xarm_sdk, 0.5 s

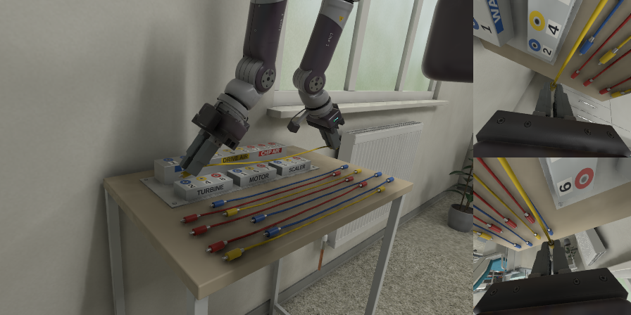R 463 -240 91, -5 -62 -78, 98 -17 7, 11. L 475 231 93, 12 58 -81, -97 -12 -22, 11. Base. Camera 10 507 284, 73 -62 -30, -63 -78 6
right.set_servo_cartesian([462.5, -239.9, 91.1, 174.8, 38.3, 77.2])
right.set_gripper_position(97)
left.set_servo_cartesian([474.8, 231.0, 93.2, -164.5, 33.1, -74.3])
left.set_gripper_position(101)
base.move(0.0, 0.0, 0.0)

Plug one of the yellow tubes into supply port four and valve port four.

right.set_servo_cartesian([459.4, -232.1, 154.5, 163.5, 23.6, 58.7])
right.set_gripper_position(0)
left.set_servo_cartesian([472.8, 231.4, 156.1, -161.5, 16.1, -62.8])
left.set_gripper_position(0)
base.move(-0.1, -0.1, 0.0)
